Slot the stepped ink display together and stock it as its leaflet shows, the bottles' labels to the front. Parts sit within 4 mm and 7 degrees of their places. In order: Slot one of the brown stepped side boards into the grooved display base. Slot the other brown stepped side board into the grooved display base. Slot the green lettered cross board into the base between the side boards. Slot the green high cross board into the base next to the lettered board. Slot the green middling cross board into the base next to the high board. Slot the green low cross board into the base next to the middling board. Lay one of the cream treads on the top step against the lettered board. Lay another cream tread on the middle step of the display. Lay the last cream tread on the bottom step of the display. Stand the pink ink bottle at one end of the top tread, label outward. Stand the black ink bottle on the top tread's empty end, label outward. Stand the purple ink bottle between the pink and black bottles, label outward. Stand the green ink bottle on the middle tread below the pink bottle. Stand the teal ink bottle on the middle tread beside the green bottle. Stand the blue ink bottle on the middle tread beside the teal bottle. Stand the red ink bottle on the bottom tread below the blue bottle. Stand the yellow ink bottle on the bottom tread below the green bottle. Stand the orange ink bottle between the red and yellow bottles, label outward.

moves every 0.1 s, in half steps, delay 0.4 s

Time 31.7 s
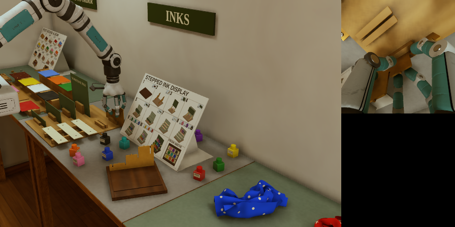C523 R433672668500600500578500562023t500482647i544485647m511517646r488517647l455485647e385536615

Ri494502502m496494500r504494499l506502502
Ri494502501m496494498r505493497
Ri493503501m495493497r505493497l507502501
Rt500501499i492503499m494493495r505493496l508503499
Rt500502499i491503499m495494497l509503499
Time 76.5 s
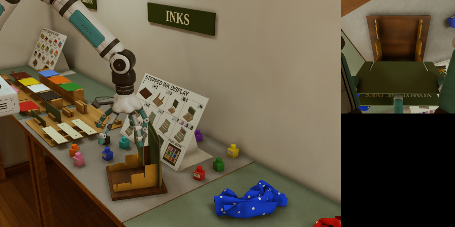C523 R465639539503600500563498578151t500381627i610464630m553573648r475535648l415472647e386511551

R497536500
R497530500
R497528500
R497526500
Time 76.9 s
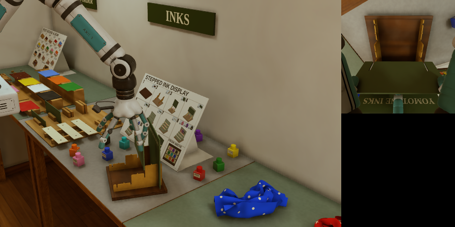C523 R465645539502600500563498577151t500381627i610464630m553573648r475535648l415472647e389513550

R500526500
R504524502
R503526500500500497500
R500524500502500496500
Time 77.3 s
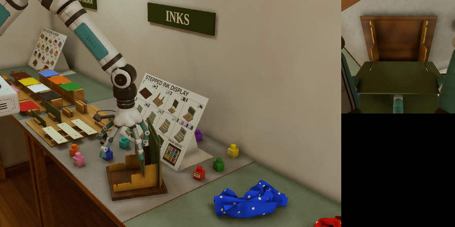C523 R465652539503600500563498577151t500381627i610464630m553573648r475535648l415472647e393516550

R497520500
R497518500
R498516501498500501500
R498516501
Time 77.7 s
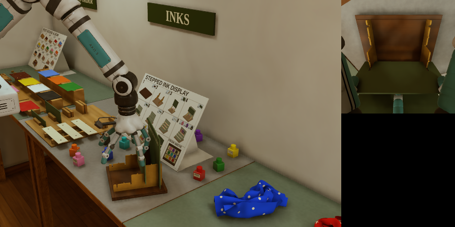C523 R466658539503600500563498578151t500381627i610464630m553573648r475535648l415472647e397520549

R497510500500500503500
hold
R497500500500500500500
R497500500
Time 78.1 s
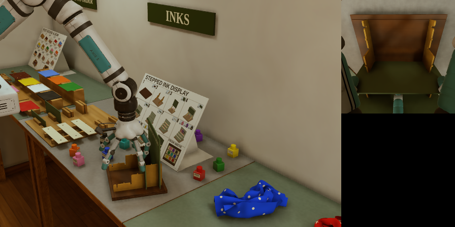C523 R466663539504600501563497577151t500381627i610464630m553573648r475535648l415472647e399522549

hold
Rm501502498r495506500l499500499
Rm503504497r494508500
Rm503504497r494509500
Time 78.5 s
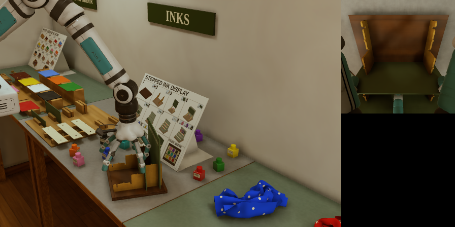C523 R466664539503600500563498578152t500381627i610464630m553573647r475535648l415472647e400523549

Rm501501499
Rm499498501r500500501
Rm498497501r502497500
Rm498498501
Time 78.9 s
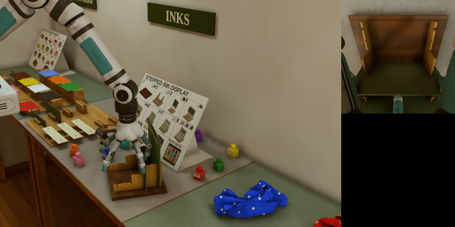C523 R466665539503600500563498578158t500381627i610464630m554575646r471540648l414472646e400524549

hold
hold
hold
R494488499r499500499
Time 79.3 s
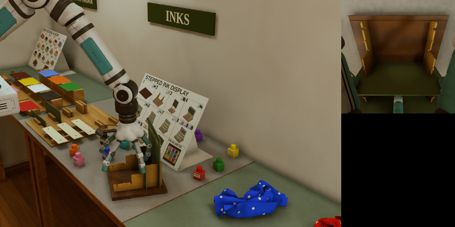C523 R466665539502600500563498578158t500382627i610464630m554573646r470542648l414472646e400524549

R493476498
R494460499
R496446501
R497430500
R499418498
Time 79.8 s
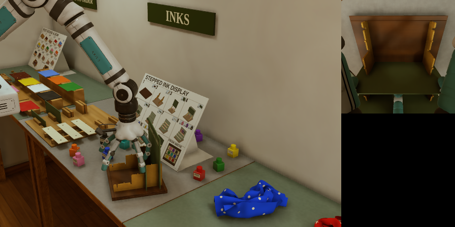C523 R466663539503600500563498578157t500381627i610464630m553573646r471540647l414472646e399523549

R497418500
R497426500
R498444501
R500462500
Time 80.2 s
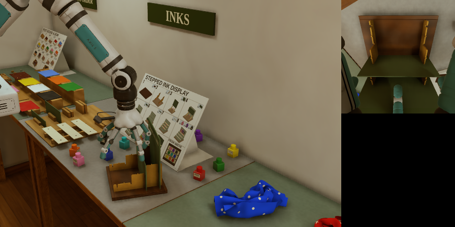C523 R465651539503600500563498577157t500381627i610464630m553573646r470541647l414472646e394517550

R499482498
hold
R497498500
hold
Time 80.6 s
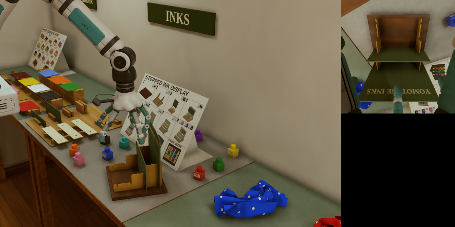C523 R465637539503600500563498578157t500381627i610464630m553573646r470541647l414472646e386510551

Rr496505500
hold
hold
Rr499502500
hold
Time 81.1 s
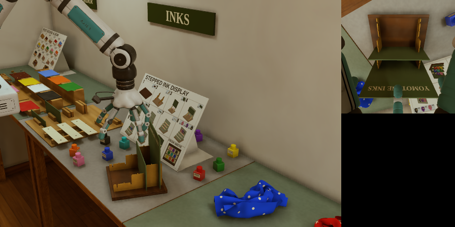C523 R465635539503600500563498577157t500381627i610464630m553573646r470541647l414472646e385509551

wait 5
R488500510500498500500
R476504525
R459506544500496500500
R446508560500494500500
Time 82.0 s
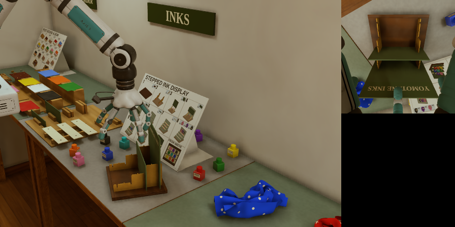C523 R465635539503600500563498578158t500382627i610464630m553573646r467546647l414472646e385509551

R435510572500494500500
R430512578500494500500
R428514579500492500500
R428514579502492499500
